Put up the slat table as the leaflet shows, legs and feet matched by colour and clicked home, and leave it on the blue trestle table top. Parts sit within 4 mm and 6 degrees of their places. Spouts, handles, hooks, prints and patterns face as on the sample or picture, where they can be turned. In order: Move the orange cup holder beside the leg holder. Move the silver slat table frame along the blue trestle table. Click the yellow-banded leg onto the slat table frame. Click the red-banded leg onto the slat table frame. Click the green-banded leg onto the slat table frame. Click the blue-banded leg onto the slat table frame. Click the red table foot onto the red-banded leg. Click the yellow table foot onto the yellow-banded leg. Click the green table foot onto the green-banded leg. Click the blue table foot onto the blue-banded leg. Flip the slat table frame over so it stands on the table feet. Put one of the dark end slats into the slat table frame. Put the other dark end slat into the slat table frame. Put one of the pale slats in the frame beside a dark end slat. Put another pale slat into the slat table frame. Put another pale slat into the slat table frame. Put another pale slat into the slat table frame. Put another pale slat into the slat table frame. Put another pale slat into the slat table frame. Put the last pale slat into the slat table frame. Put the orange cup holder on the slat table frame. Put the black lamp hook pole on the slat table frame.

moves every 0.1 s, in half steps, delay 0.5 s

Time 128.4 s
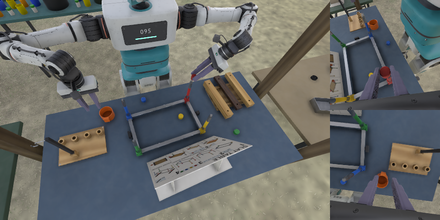C560 R424658341500600500404500471038e358603375 L541655388439579496494501600029e612613459

hold
L500508498
L500524498
L500532498
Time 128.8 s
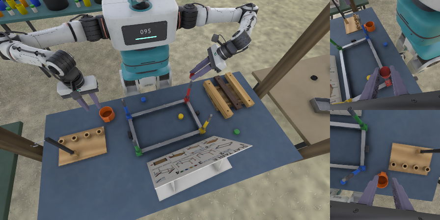C560 R424658341500600500404500471038e358603375 L540655389438578498497500600029e612613458

L500528498
L502518500
hold
hold
hold
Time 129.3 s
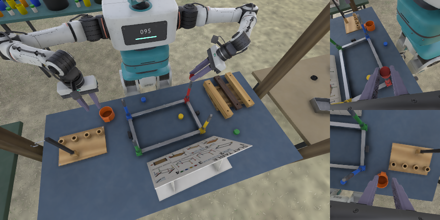C560 R424658341500600500404500471038e358603375 L540658389438578498497500600029e612613458

L500514500
L498530500
L498532500
L500534502500498498500
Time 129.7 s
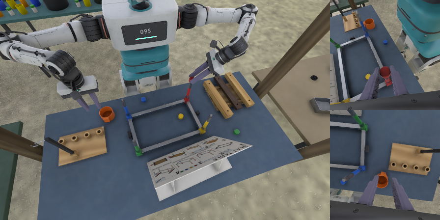C560 R424658341500600500404500471038e358603375 L540662389438578498497500600029e612614459

L502536502
hold
L500530502
hold
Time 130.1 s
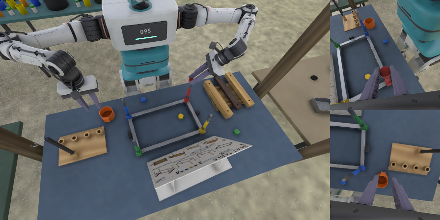C560 R424658341500600500404500471038e358603375 L540664388437578498497501600029e612614459

L500524502
L500514502
L500504502502500496523
L500500502
